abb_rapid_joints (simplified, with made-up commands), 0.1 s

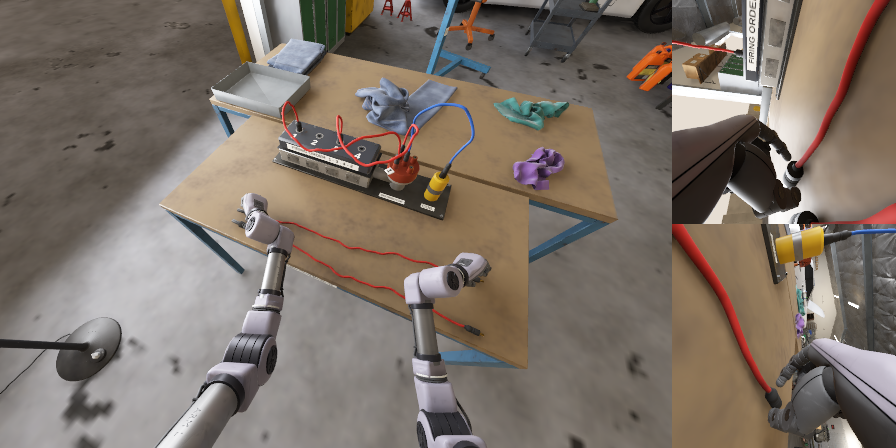R joints 3 0 97 -57 -74 18, 443 -426 22, -22 -68 -70, 88 -45 16, 16, tips 15 25 124, 22 68 126, 5 43 74, -11 40 66, -27 37 59. L joints 28 -7 63 -51 -43 2, 683 310 22, 22 67 -71, -98 16 -15, 21, tips 15 -22 124, 23 -71 126, 5 -44 74, -11 -40 66, -27 -38 60. Torso joints 399. Base. Head 0 59. Camera 228 0 697, 51 0 -86, 0 -100 0
T_ROB_R: MoveAbsJ [2.8,-0.1,96.8,-57.5,-74.2,18.3], v10, fine, tool0;
T_ROB_R: g_MoveTo 15.9;
T_ROB_R: Set_thumb [14.8,24.7,124.4];
T_ROB_R: Set_index [22.3,67.8,125.6];
T_ROB_R: Set_middle [5.0,43.4,74.4];
T_ROB_R: Set_ring [-11.3,40.1,66.1];
T_ROB_R: Set_little [-27.0,37.3,59.4];
T_ROB_L: MoveAbsJ [28.3,-6.8,62.6,-50.9,-43.1,1.7], v10, fine, tool0;
T_ROB_L: g_MoveTo 20.6;
T_ROB_L: Set_thumb [14.8,-21.6,124.2];
T_ROB_L: Set_index [22.6,-70.7,125.5];
T_ROB_L: Set_middle [5.0,-43.6,74.2];
T_ROB_L: Set_ring [-11.3,-39.9,65.8];
T_ROB_L: Set_little [-27.1,-37.9,59.7];
Set_torso [399.4];
Set_base [0.0,0.0,0.0];
Set_head [-0.1,59.1];

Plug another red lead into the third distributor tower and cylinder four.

T_ROB_R: MoveAbsJ [2.5,-0.1,95.9,-57.6,-73.4,19.4], v60, fine, tool0;
T_ROB_R: g_MoveTo 15.7;
T_ROB_R: Set_thumb [14.5,25.3,124.0];
T_ROB_R: Set_index [22.7,67.8,125.5];
T_ROB_R: Set_middle [5.0,43.9,74.4];
T_ROB_R: Set_ring [-11.4,40.1,66.2];
T_ROB_R: Set_little [-27.2,37.2,59.5];
T_ROB_L: MoveAbsJ [28.0,-6.7,61.4,-51.9,-42.1,3.2], v60, fine, tool0;
T_ROB_L: g_MoveTo 20.8;
T_ROB_L: Set_thumb [14.4,-21.1,124.2];
T_ROB_L: Set_index [22.8,-70.9,125.6];
T_ROB_L: Set_middle [5.0,-43.6,73.8];
T_ROB_L: Set_ring [-11.4,-40.0,65.7];
T_ROB_L: Set_little [-27.4,-38.0,59.2];
Set_base [0.1,-0.2,0.0];
